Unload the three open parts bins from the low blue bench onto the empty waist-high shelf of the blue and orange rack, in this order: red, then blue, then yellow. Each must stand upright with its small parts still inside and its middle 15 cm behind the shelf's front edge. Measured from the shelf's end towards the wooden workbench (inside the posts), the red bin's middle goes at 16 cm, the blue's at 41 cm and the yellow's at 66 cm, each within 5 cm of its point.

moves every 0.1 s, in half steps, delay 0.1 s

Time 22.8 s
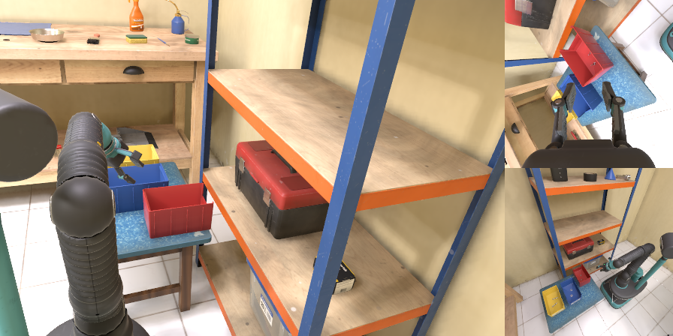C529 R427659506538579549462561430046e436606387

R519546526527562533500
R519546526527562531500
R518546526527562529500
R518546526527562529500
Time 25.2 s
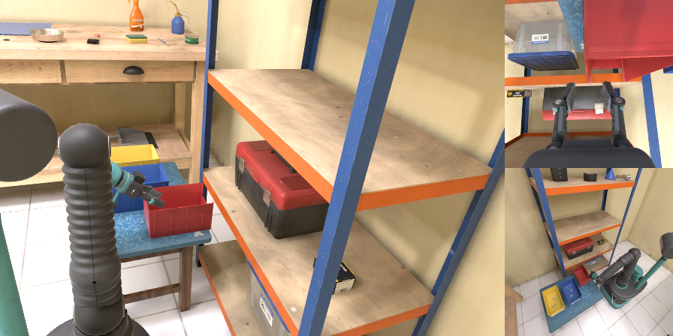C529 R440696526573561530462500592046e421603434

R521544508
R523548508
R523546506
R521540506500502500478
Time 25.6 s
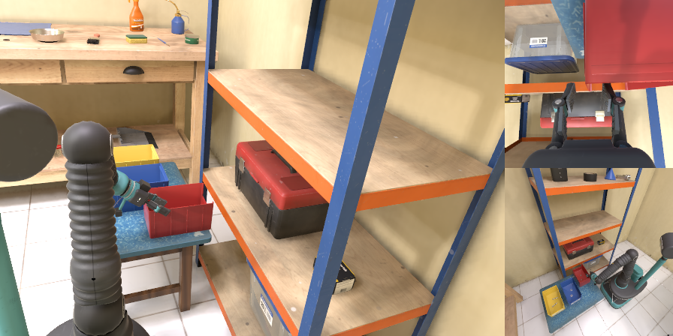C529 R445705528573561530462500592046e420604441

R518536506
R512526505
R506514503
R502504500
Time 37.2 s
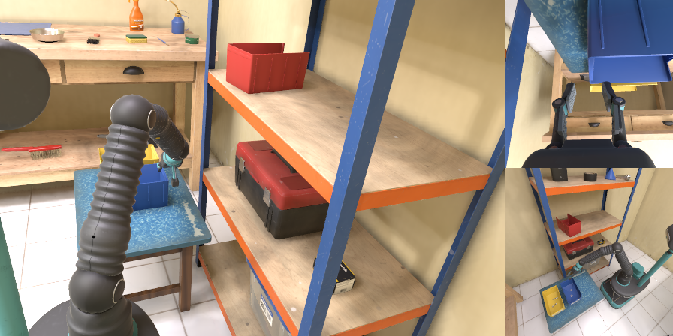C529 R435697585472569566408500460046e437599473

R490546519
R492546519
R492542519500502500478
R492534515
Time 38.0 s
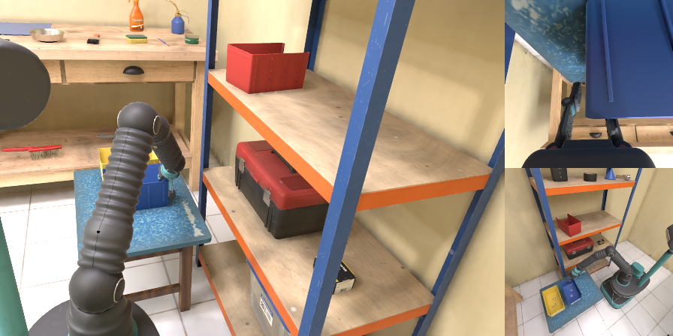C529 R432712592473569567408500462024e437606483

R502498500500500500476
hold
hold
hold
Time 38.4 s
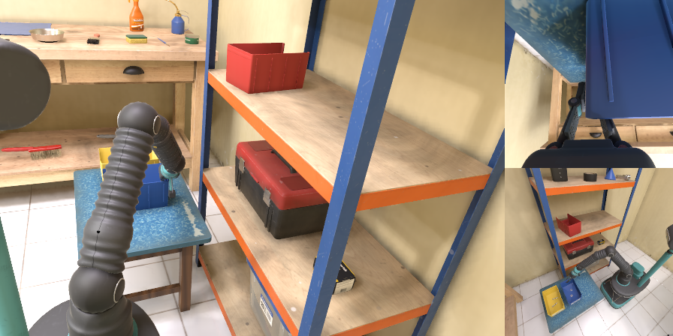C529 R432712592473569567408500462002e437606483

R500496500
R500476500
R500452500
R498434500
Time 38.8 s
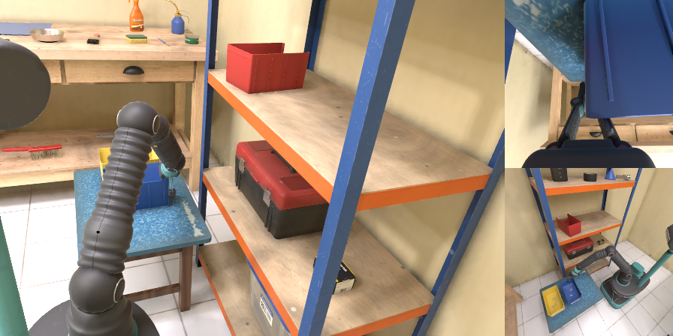C529 R432707592473570567408501462002e436604480

R498432500
R500434498
R502446498
R500468500
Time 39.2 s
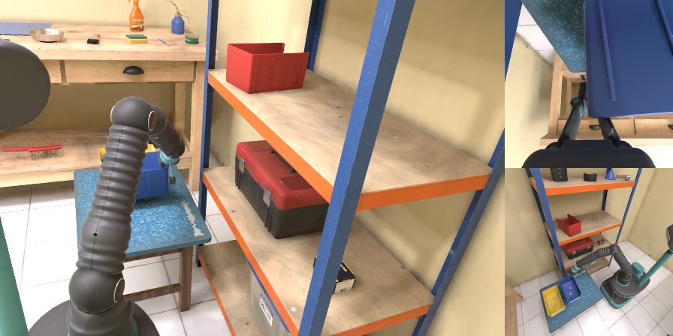C529 R432695591473570567408501462002e435599474

hold
R500498500
hold
R500498498500500504500
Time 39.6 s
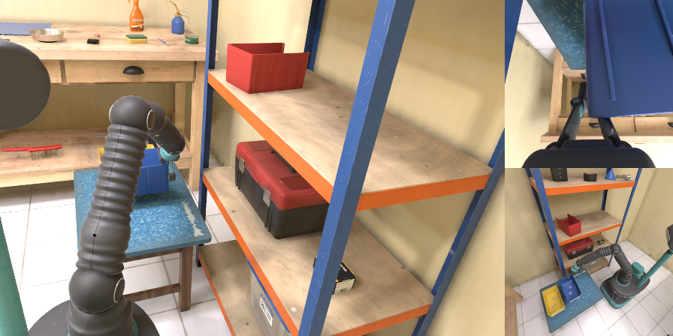C529 R432693592473570567408501462002e435599473

hold
hold
R507480489498502504500
R517460476498504504500
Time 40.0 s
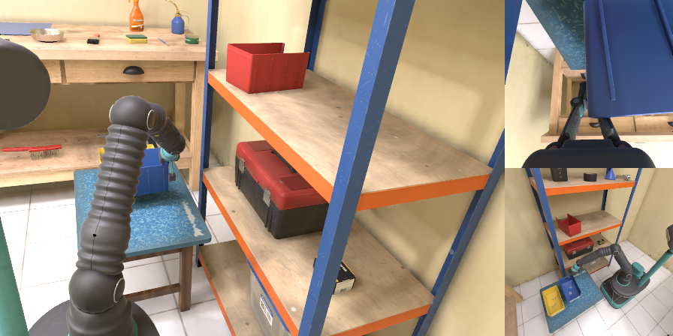C529 R432692591473570567407500462002e435598472

R526438462500506502500
R533428453500508502500
R538412443500510502500
R542404438500512502500
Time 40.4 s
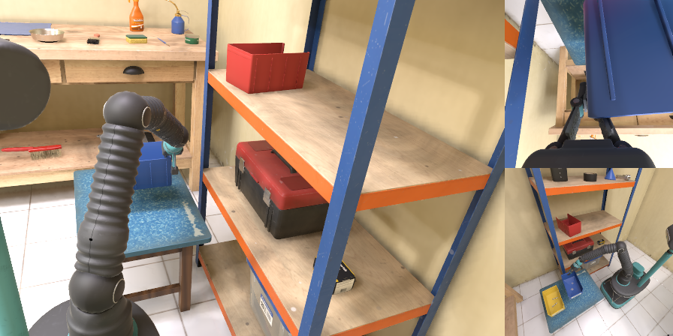C529 R439678581477570568406500467002e435591459

R543398434500512502500
R545398432500512504500
R545398430500512502500
R543398430500514502500
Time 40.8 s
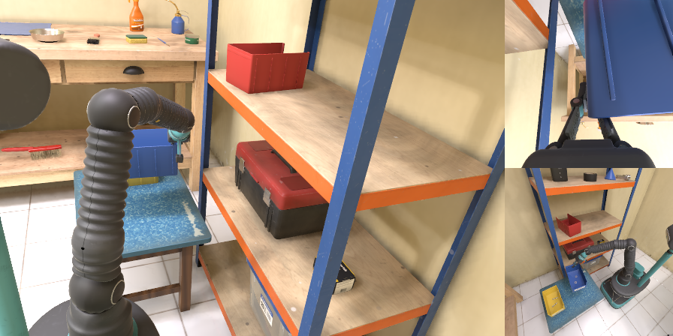C529 R448657567482569570403500475002e433584439

R543398432500514502500
R543398432500514502500
R543398430500514502500
R543398428500516502500
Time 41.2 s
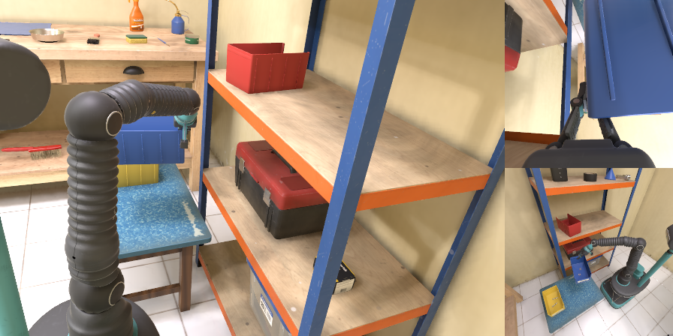C529 R457635552489569571401500485002e428582422

R543398428500516502500
R543398430500516502500
R541400428500516502500
R541400428500518502500
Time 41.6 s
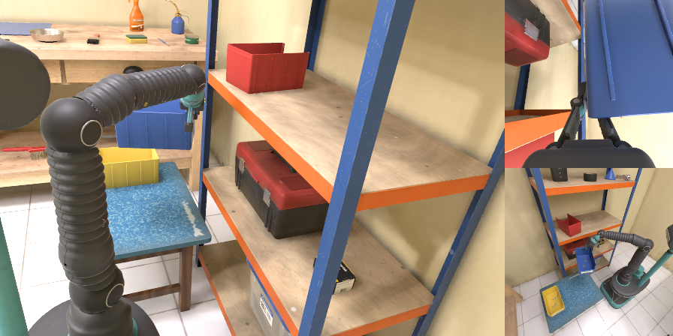C529 R467615537497570571400500496002e423582411

R540400426500518502500
R537400427500518502500
R538400425502518500500
R540400426502518502500
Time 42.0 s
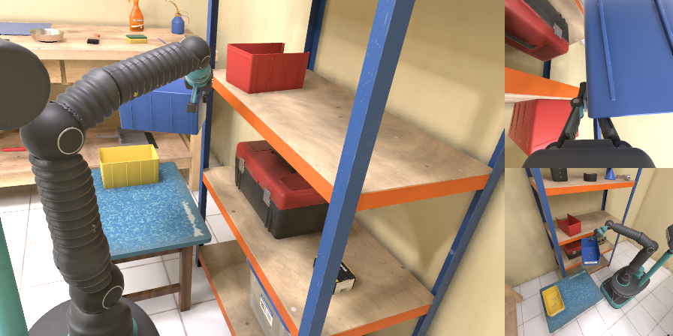C529 R475594522506570571400500508002e418583405

R544402424502520502500
R552408425500522502500
R562416424500526500500
R574426425500530500500
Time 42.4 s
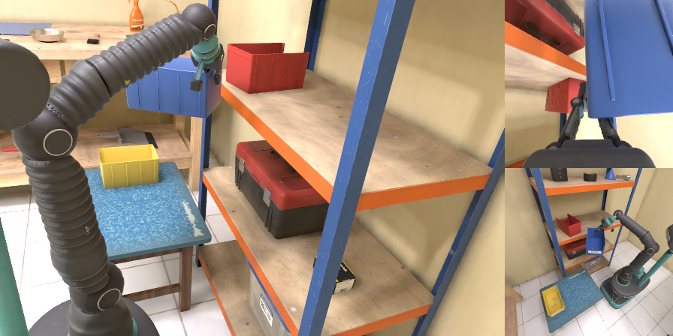C529 R485575505517570569403500524002e416583406

R588438426502532500500
R600450430502534502500
R609466437502536502500
R614478443500536500500
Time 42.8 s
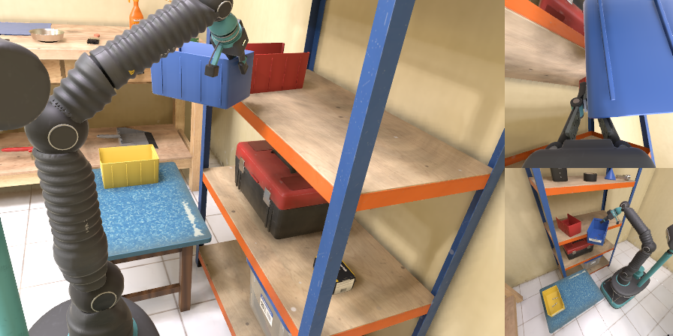C529 R505564490533570564411500546002e420582413

R615490451500534500500
R614498461502534502500
R607504477502532500500
R598508490500532500500
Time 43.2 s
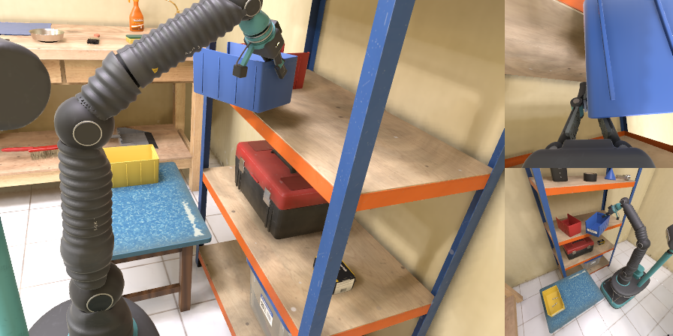C529 R528564482547570553425500566002e431582419

R596512506502534500500
R597516518502536502500
R590518529502536500500
R579522534502534500500
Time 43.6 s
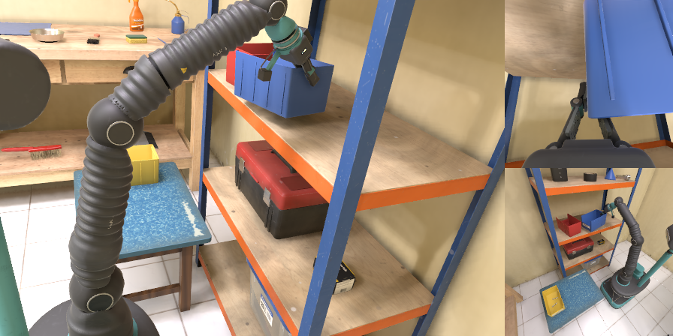C529 R548567484559570539445501583002e445584426

R563526534502528500500
R549530529502520500500
R528528521502512500500
R515526512504506498540
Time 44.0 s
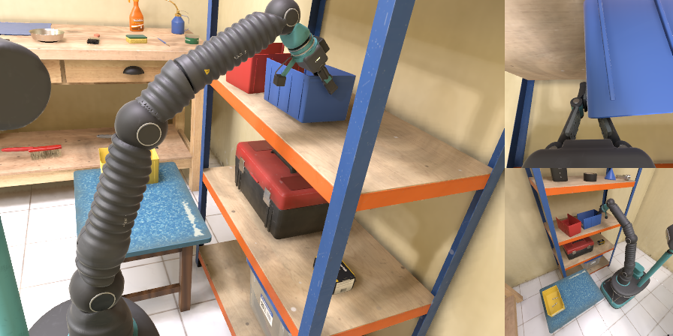C529 R558573491565570529459500591002e452586432

R506518505
R502506500500500500500
hold
hold
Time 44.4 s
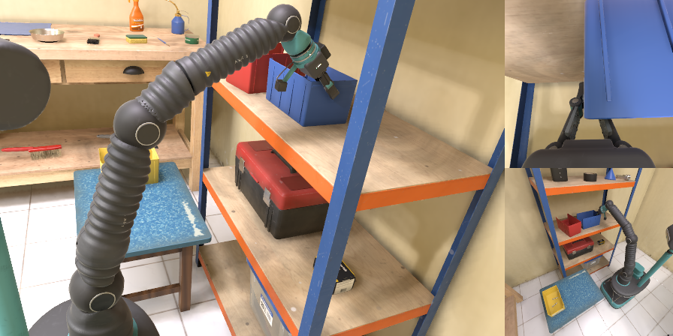C529 R559575491566570529460500592019e451586432

hold
hold
hold
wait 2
R486482495
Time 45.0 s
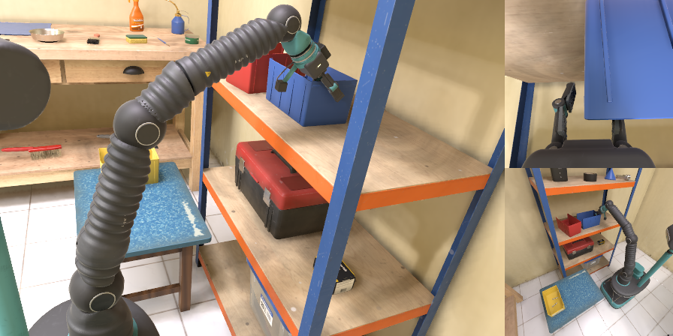C529 R559575491566569529460500592046e451586432

R471464489
R459450484
R460448482
R461452484
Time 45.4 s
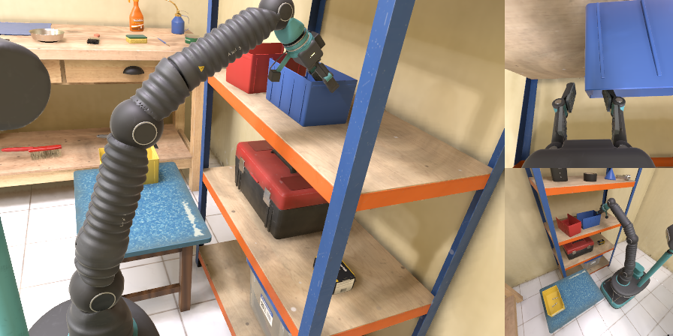C529 R552566488566569529460500592046e449585431

R465460488
R462472496498500502500
R455482506498500504500
R439496524497500506500
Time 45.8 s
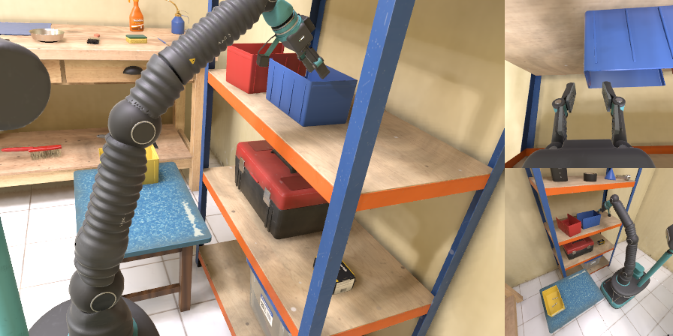C529 R544559487565570528460500592046e448585431

R426510539497500508500
R412526552497498510500
R407540561495498512500
R407552569
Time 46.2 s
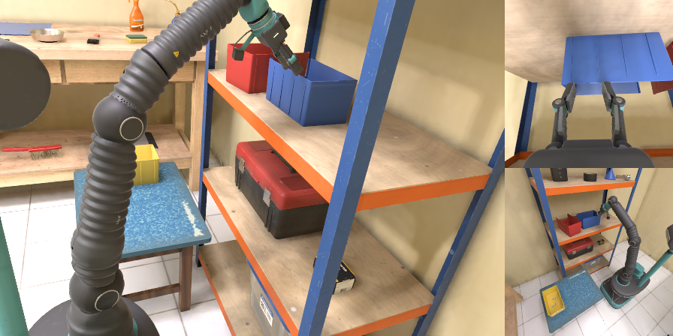C529 R526564497561575527459500591046e439583430

R412558572497498506500
R414562572499498506500
R418566572
R416568572500498504500
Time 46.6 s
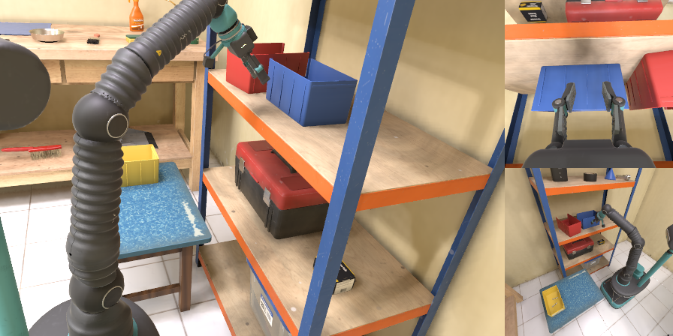C529 R508577512558577526459500591046e432582426

R418568572
R420570572
R421570570
R421572570500498500500
